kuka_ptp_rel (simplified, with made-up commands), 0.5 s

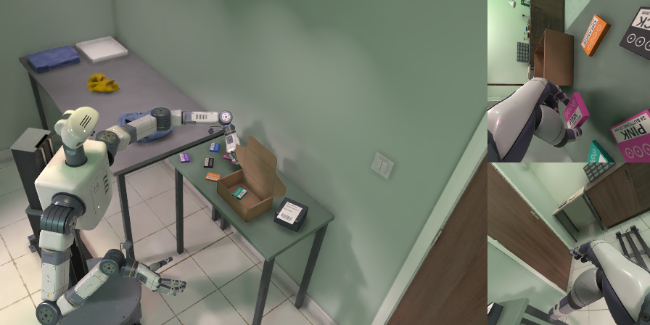R joints -3 29 12 144 17 -65 100, 503 -280 961, 77 58 -28, 60 -80 -2, 96, tips 15 -12 123, 21 106 124, 4 106 125, -13 107 122, -28 104 102. L joints 73 65 -69 52 128 -72 -124, 631 518 857, 57 1 -82, 0 100 0, 28, tips 15 -17 124, 15 -75 125, 6 -44 66, -10 -42 59, -21 -41 53. Torso joints 572. Base. Camera 746 -1158 2242, -4 77 -64, 99 13 9

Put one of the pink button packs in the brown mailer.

R: PTP_REL {A1 0.04, A2 0.00, A3 -0.04, A4 -0.17, A5 0.02, A6 0.09, A7 -0.03}
L: PTP_REL {A1 -0.64, A2 18.14, A3 2.65, A4 30.40, A5 -2.08, A6 9.09, A7 19.40}
L: GRIP(12.7)
